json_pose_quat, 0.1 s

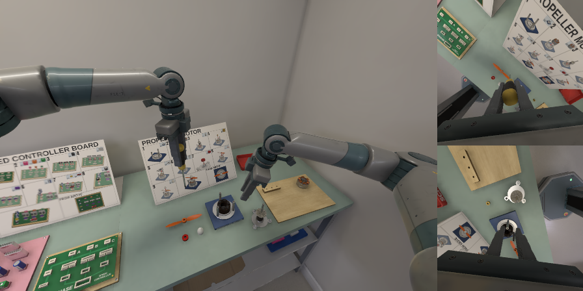R 542 -202 149, 9 25 -96, -94 35 0, 30. L 620 16 287, 0 0 -100, 89 -46 0, 29. Base. Camera 143 -20 667, 80 -17 -57, -20 -98 0
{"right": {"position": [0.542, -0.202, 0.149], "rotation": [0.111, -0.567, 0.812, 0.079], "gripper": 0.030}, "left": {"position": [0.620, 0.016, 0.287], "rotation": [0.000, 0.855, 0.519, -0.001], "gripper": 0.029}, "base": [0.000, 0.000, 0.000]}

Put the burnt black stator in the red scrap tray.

{"right": {"position": [0.567, -0.150, 0.142], "rotation": [0.192, -0.557, 0.797, 0.132], "gripper": 0.070}, "left": {"gripper": 0.019}}
